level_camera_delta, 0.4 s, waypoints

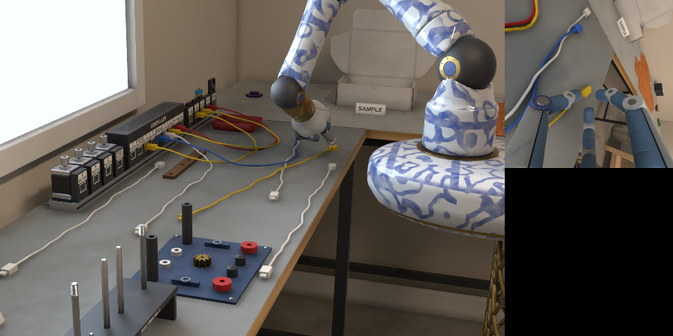R 185 476 1768, 40 56 72, 89 -41 -18, 26, tips 0 -21 147, 18 10 147, -18 11 147. Base. Camera 527, 1 31 95, 100 -2 0

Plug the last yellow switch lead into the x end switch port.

R522529528498516500501t500500500i500500500m500500500 B500500500
